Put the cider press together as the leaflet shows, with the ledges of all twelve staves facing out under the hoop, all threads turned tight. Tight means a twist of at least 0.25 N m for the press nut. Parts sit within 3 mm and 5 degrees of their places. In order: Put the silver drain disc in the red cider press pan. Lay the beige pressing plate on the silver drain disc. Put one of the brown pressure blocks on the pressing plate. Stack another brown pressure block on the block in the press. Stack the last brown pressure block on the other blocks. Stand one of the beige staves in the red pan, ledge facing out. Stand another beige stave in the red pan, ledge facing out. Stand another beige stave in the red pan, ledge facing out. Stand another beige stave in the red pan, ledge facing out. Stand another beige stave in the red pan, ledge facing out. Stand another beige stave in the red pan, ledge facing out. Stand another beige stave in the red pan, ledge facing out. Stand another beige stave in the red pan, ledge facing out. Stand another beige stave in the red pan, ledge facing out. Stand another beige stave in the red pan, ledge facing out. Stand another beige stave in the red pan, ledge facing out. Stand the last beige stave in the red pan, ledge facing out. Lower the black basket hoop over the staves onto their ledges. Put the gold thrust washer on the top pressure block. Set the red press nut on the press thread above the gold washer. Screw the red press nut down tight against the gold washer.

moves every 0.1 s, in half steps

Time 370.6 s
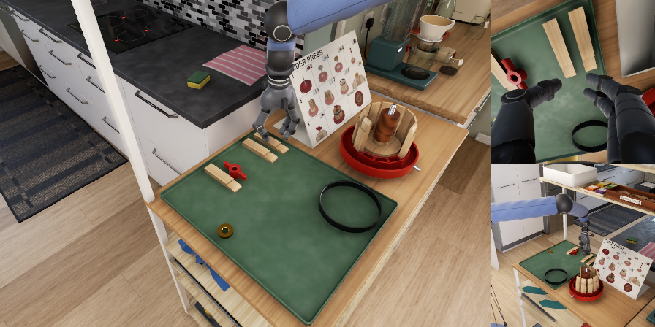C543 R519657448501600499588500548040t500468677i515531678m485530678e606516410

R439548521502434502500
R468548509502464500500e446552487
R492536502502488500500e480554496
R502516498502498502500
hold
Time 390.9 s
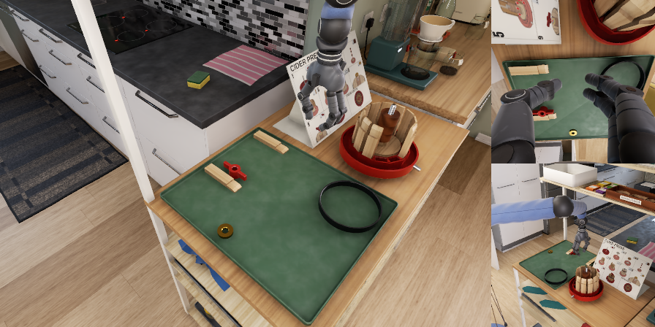C543 R551635441499600497566498425040t500468676i515531678m485530678e646504413

R397552519504400502500
R401554524502400502500
R409550530502400502500e376520489
R423550538502400504500e380514483
R441548551504402504500e394520481
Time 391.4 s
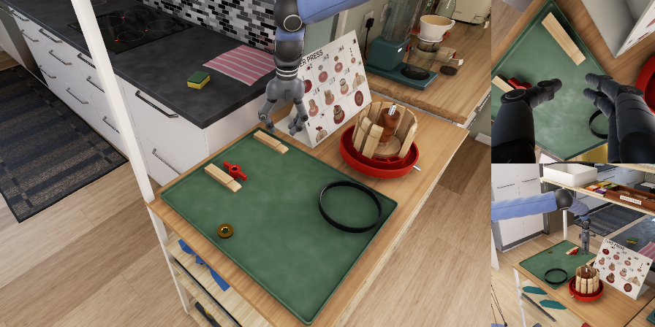C543 R524651450500600498599500515040t500468676i515531678m485530678e613507411

R456546561504404502500
R468550567504408502500
R476552565502420502500
R489554542502448502500e448562487
R498546516504476502500e482562496
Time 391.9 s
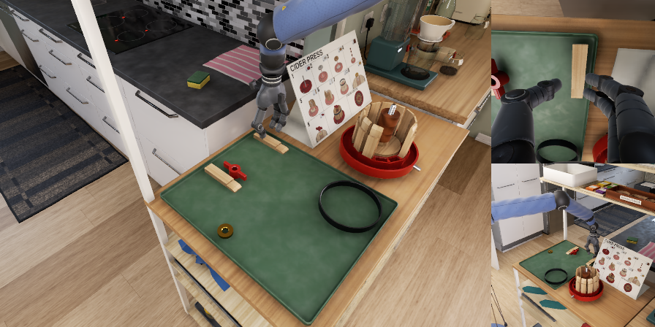C543 R517663464500600498570501571040t500468676i515531678m485530678e592516406

R504528500e500544502
Re496526500
hold
hold
R500498498
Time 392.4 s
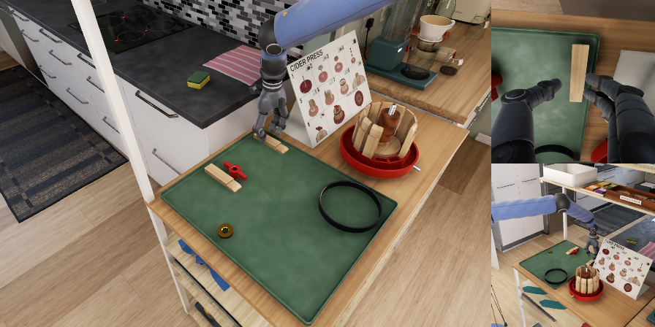C543 R517667464499600500568500573040t500468676i515531678m485530678e593520406

hold
R504498500
hold
hold
hold
R500502496500500498500
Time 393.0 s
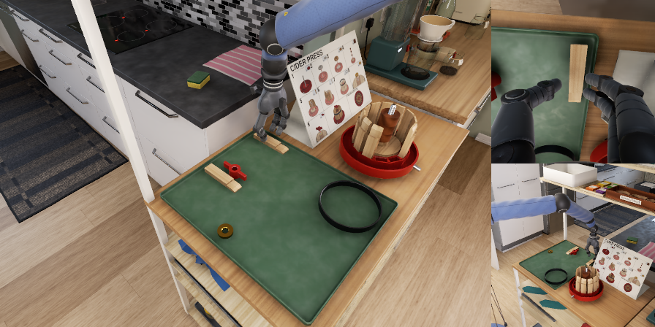C543 R518667465499600500568500573040t500468676i515531678m485530678e594520406

R500510494e490536494
R500520494e496548498
R502524496e498554502
R502520498e496550500
R500516496e492542498
